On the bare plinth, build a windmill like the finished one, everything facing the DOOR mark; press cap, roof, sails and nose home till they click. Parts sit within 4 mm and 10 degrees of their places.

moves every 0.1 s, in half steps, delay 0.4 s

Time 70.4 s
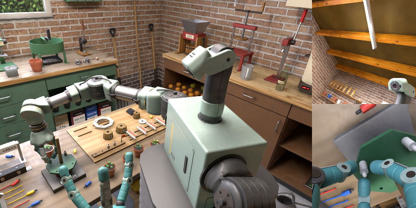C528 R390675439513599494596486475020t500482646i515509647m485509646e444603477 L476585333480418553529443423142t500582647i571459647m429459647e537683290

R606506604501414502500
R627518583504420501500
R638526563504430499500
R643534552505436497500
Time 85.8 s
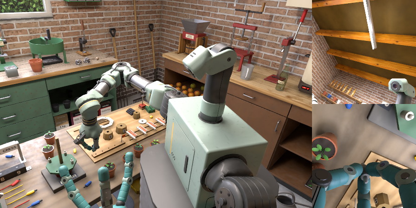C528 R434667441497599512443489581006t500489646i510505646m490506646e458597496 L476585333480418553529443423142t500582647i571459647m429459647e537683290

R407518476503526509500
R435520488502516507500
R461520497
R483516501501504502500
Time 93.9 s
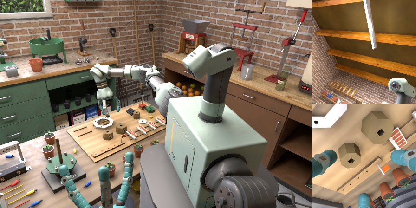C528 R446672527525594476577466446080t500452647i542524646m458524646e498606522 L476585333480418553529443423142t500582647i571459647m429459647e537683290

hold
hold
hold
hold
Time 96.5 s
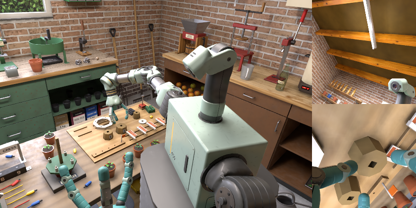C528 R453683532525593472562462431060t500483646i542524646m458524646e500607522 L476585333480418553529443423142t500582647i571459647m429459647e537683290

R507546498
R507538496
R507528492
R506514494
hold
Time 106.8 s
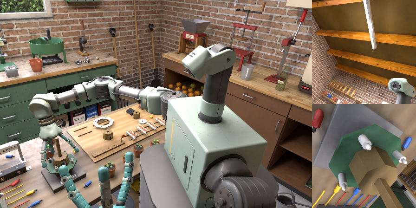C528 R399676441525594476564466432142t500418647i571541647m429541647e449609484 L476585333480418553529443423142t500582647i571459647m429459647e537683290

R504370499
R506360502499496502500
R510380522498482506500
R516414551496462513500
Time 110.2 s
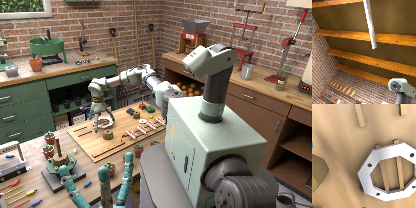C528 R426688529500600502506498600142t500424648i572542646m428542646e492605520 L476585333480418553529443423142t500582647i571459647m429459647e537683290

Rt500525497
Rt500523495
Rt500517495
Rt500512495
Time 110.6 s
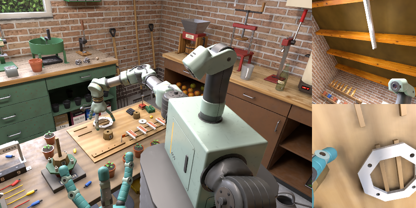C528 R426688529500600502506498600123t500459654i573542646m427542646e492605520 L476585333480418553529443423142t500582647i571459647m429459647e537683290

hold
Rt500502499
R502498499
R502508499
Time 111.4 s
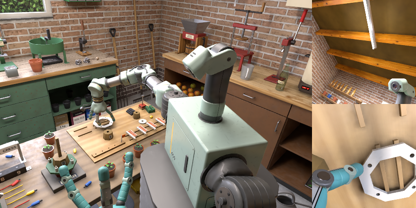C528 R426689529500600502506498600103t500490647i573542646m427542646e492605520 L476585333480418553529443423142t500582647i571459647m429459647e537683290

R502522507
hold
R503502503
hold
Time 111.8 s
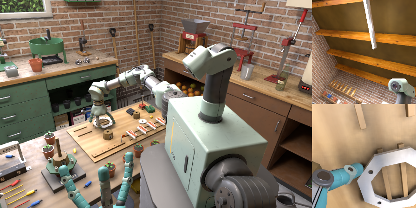C528 R426695529500600502505498600103t500490647i573542646m427542646e490606519 L476585333480418553529443423142t500582647i571459647m429459647e537683290

hold
hold
Ri498498500m504498501
Ri496497501m506496502
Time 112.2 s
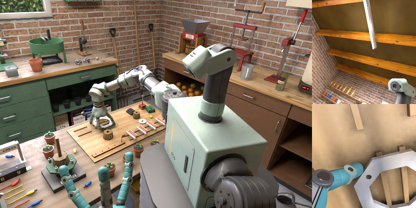C528 R426697530500600502505498600103t500490647i573542646m427542646e489606518 L476585333480418553529443423142t500582647i571459647m429459647e537683290

Ri495497501m506496501
Ri494497501m506496501
Ri494497501m506497501
Ri493496501m507496501
Rt500501499i492496501m509497501
Ri490496502
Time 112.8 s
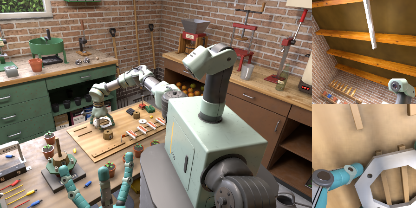C528 R426697530500600502505498600094t500490647i568539647m434538647e489606518 L476585333480418553529443423142t500582647i571459647m429459647e537683290

Rt500502498
Rt500503498
Ri491498502
hold
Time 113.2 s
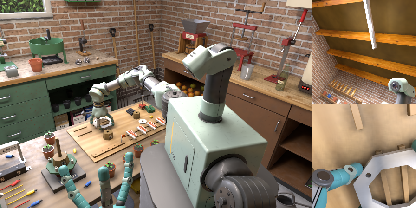C528 R426697530500600502505498600092t500489647i567537646m435536647e489606518 L476585333480418553529443423142t500582647i571459647m429459647e537683290

hold
R502478494
R501458484
R495440455
R488430423
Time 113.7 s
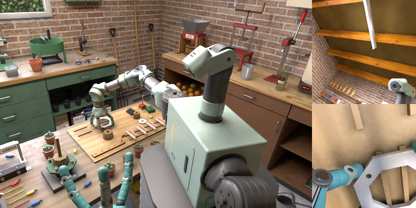C528 R426697530500600502505498600091t500490646i566537646m435537646e489606518 L476585333480418553529443423142t500582647i571459647m429459647e537683290

R484424395
R482416382
R484412374500498500500
R487408373
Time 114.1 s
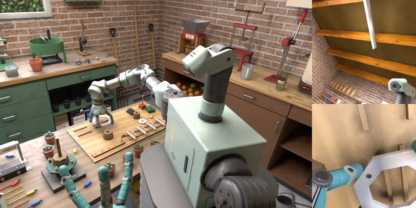C528 R425689524500600502505498600091t500490646i566537646m435537646e492605519 L476585334480418553529443423142t500582647i571459647m429459647e537683290

R489408373
R489410371e453476477 Le498500499
R487412371498498499500
R487412371
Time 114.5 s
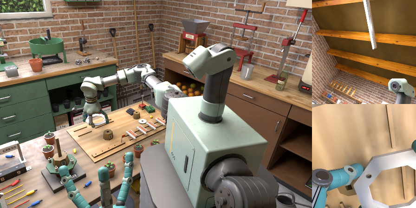C528 R422675503500600502504498600091t500490646i566537646m435537646e490603519 L476585333480418553529443423142t500582647i571459647m429459647e537683290

R486416368
R485420366
R481424363500498500500
R478430361
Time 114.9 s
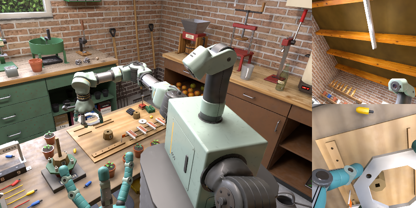C528 R419660482499600501503499600091t500490646i566537646m435537646e481599515 L476585333480418553529443423142t500582647i571459647m429459647e537683290

R473440358
R469450357
R460466356
R455482361500498500500
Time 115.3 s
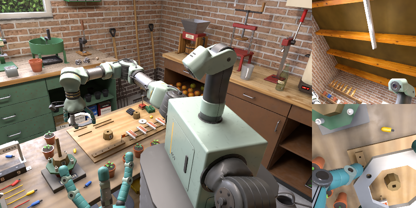C528 R415648459499600502503498600091t500490646i566537646m435537646e468593505 L476585333480418553529443423142t500582647i571459647m429459647e537683290

R455520380
R463558409
R478596447
R490618478
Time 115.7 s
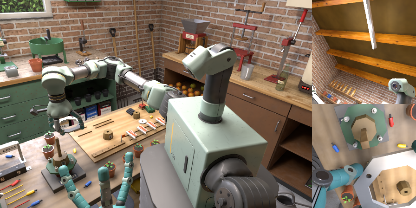C528 R408641435500600502502498600091t500490646i566537646m435537646e453587488 L476585333480418553529443423142t500582647i571459647m429459647e537683290

R499616496
R504602501
R504574501
R502552501
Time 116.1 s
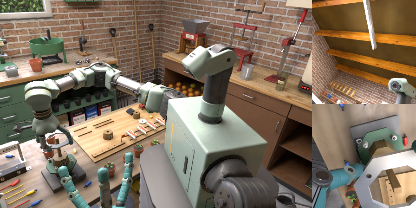C528 R403655423500600502502498600091t500490646i566537646m435537646e445594478 L476585333480417553529444423142t500582647i571459647m429459647e537683290

R502526501
R502510499
hold
hold
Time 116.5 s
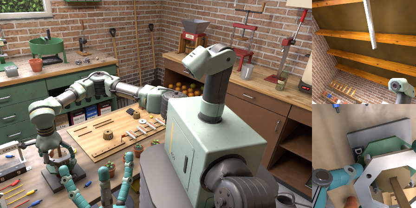C528 R403670423500600502502498600091t500490646i566537646m435537646e444602478 L476585333480418553529443423142t500582647i571459647m429459647e537683290

hold
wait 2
R502498501
hold
hold
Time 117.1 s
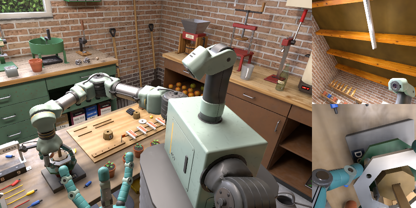C528 R403672423500600502502498600091t500490646i566537646m435537646e444603478 L476585333480418553529443423142t500582647i571459647m429459647e537683290

R504498501
R506502502502496501500
R508506502
R506510502
R504512501500498500500
R502512501
R502510501
R502510501
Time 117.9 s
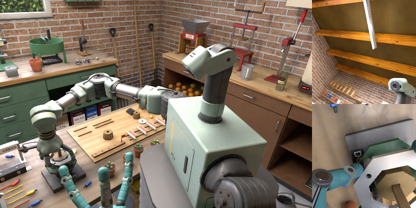C528 R403673423500600502500498600091t500490646i566537646m435537646e445604478 L476585333480418553529443423142t500582647i571459647m429459647e537683290

R502510501
R504510499
R502508499
hold
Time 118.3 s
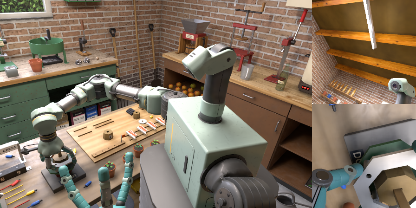C528 R403675423500600502499498600091t500490646i566537646m435537646e445605478 L476585333480418553529443423142t500582647i571459647m429459647e537683290

hold
hold
hold
hold
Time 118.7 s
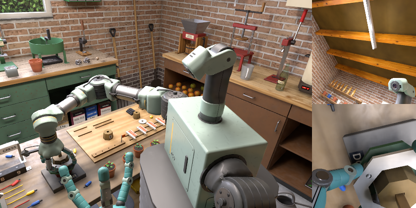C528 R403677423500600502499498600091t500490646i566537646m435537646e445606478 L476585333480418553529443423142t500582647i571459647m429459647e537683290

hold
Rt500500501i494498501m506498501
Rt500500501i499500500m501500500
Rt500499500i501501500m499501500
R504494501t500498499i502501500m498501500
R504480501t500496499i503502500m497502500
R504458501t500493500i504502501m496502501
R502428499t500476501i502502501m497502501
R502406499t500462501
R502386499t500456501i499500500m501501500
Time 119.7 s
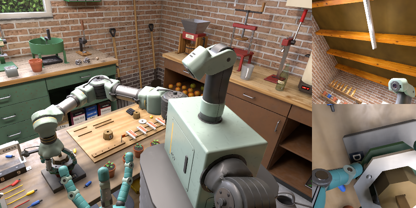C528 R403677423500600502499498600097t500488646i569539646m431538646e445606478 L476585333480418553529443423142t500582647i571459647m429459647e537683290

R504382499t500453499
R504390499
R502406499t500484498
R502428499
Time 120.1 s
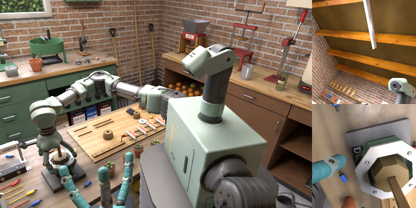C528 R403663423499600502499498600127t500449648i571541647m429540647e445598479 L476585333480418553529443423142t500582647i571459647m429459647e537683290

R502448499
R502470499
hold
hold
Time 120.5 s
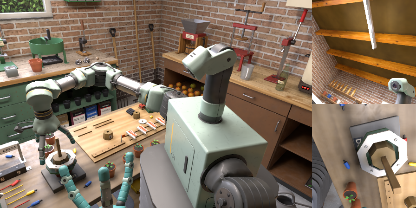C528 R403647423500600502499498600142t500418647i571541646m429541646e446589479 L476585333480418553529443423142t500582647i571459647m429459647e537683290

hold
R509494519t500505500i496498500m504497500
R514490542t500513500i489494500m511494500
R525488577500502500500t500512500i490494500m510494500
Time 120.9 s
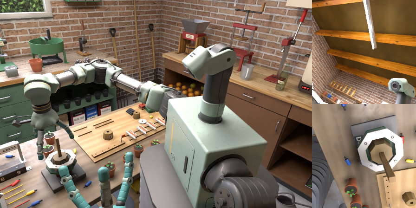C528 R403643423500600502499498600142t500418647i571541646m429541646e446587478 L476585333480418553529443423142t500582647i571459647m429459647e537683290

R534494600498502499500t500509500i490494500m510494500
R544508622498502499500t500506500i490494500m510494500
R553524633498504499500t500505500i490494500m510494500
R556538637t500505500i490494500m510494500
R558550633t500507500i490494500m510494500
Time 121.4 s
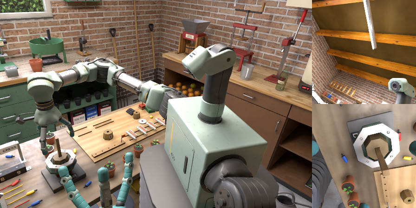C528 R406642431500600502500498600123t500430647i560535647m440535647e452587487 L476585333480418553529443423142t500582647i571459647m429459647e537683290

R559560627500502500500t500508500i490494500m510494500
R558568624500502500500t500509500i490494500m510494500
R559572623500504500500t500509500i491495500m509495500
R557576620t500509500i496498500m504498500
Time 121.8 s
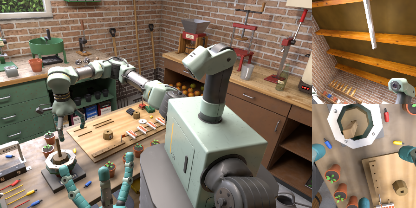C528 R414647454500600501501499600100t500437647i548528647m452528647e467593504 L476585333480418553529443423142t500582647i571459647m429459647e537683290

R558578618500502500500t500508500i497498500m503498500
R558580616500502500500t500500499
R558580612t500508499i487493497m513493497
R553578606500502500500t500504500i499500500m501500500
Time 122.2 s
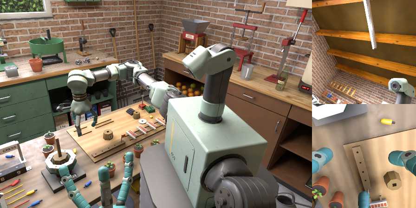C528 R424659475500600500503500600075t500449647i537521647m463521647e484600516 L476585333480418553529443423142t500582647i571459647m429459647e537683290

R547568594500502500500t500505500
R539556579t500503500i505503501m495503501e547512510
R530540557e531510507
R521526540e520508504
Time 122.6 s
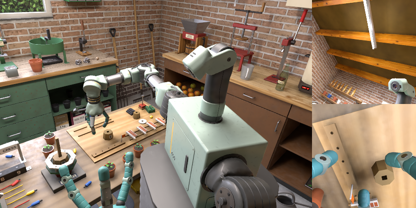C528 R434673495500600500504500600059t500456646i530517646m470517646e500605522 L476585333480418553529443423142t500582647i571459647m429459647e537683290

R513514521e510506501
R508504509
hold
hold
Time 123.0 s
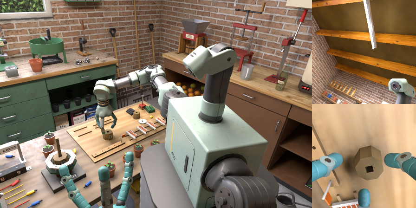C528 R440683508500600500505500600063t500460646i534520647m466520647e507606524 L476585333480418553529443423142t500582647i571459647m429459647e537683290

hold
R505516497500502500500
R505534497
R507544498
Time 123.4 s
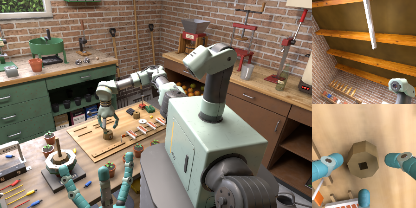C528 R441684510500600500505500600063t500460646i534520647m466520647e508607524 L476585333480418553529443423142t500582647i571459647m429459647e537682290

R505538497
R502524499
R502510499
hold
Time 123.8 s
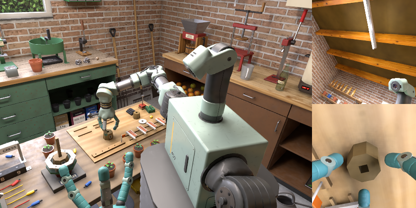C528 R441689510500600500506500600063t500460646i534520647m466520647e506607524 L476585333480418553529443423142t500582647i571459647m429459647e537682290

hold
Rt500504500i496498500m503498500
Rt500512500i490494500m510494500
Rt500502500i497498500m503498500
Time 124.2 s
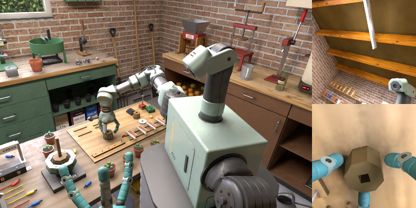C528 R441693510500600500506500600063t500460646i534520647m466520647e505607523 L476585333480418553529443423142t500582647i571459647m429459647e537682290

Rt500509498i488493497m512493497
Rt500515494i480488491m520488491
Rt500522492i473485487m527485487
Rt500521492i475486487m525486487
Ri476486488m524486488
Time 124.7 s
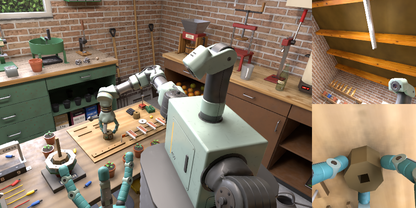C528 R441693510500600500506500600049t500467646i528516646m472516646e505607523 L476585333480418553529443423142t500582647i571459647m429459647e537682290

hold
Ri476485488
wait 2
R500478494
R496458486
R485434460
R474422434
R462408411
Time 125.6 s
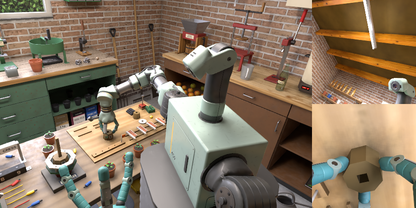C528 R441693510500600500506500600044t500469646i526515646m474515646e505607523 L476585333480418553529443423142t500582647i571459647m429459647e537682290

R455400400
R453394396m523485488
R453392396500498500500
R450390397
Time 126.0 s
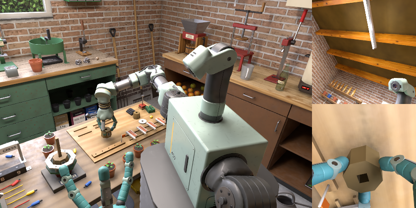C528 R438682503500600500506500600044t500469646i526515646m474515646e502605523 L476585333480418553529443423142t500582647i571459647m429459647e537682290

R450390397
R446392396
R445396393e402448438
R442402390e404440431
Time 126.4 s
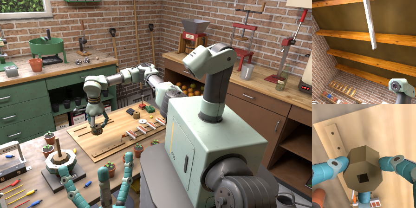C528 R429665486500600500505500600044t500469646i525515646m474515646e490602519 L476585333480418553529443423142t500582647i571459647m429459647e537683290

R441412386
R440430381
R441448379500498500500i477484488m523484488
R448472390
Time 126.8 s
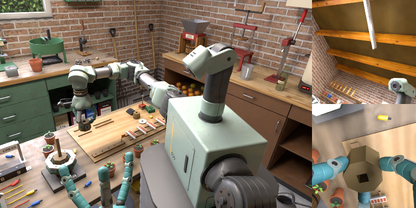C528 R420647468500600500505500600044t500469646i525515646m474515646e473594509 L476585333480418553529443423142t500582647i571459647m429459647e537683290

R458490405
R472504435
R483514459
R495512482
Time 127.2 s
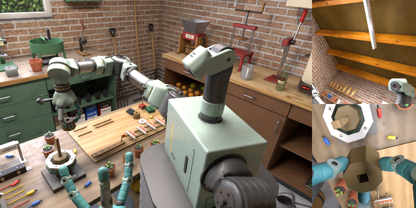C528 R409636448500600500504500600044t500469646i525515646m474515646e458586494 L476585333480418553529443423142t500582647i571459647m429459647e537683290

hold
hold
hold
hold
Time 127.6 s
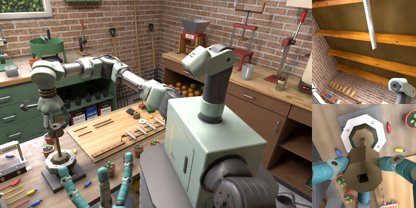C528 R403637437500600500504500600044t500469646i525515646m474515646e452586487 L476585333480418553529443423142t500582647i571459647m429459647e537683290

R502498501
R503502503499498502500
R503506505
R503508503498498501500
R503508503
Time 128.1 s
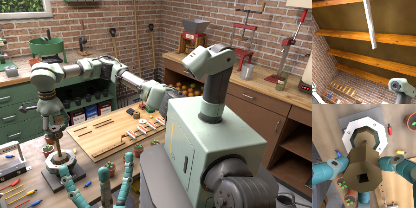C528 R403638437500600500504500600044t500469646i525515646m474515646e452586487 L476585333480418553529443423142t500582647i571459647m429459647e537683290

R504508501
R502510499
R502510499
R502510499
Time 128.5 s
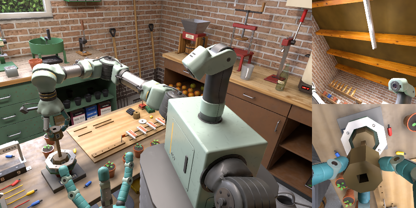C528 R403639438500600499503501600044t500469646i525515646m474515646e453587488 L476585333480418553529443423142t500582647i571459647m429459647e537683290

R504508499
R502506499
hold
hold
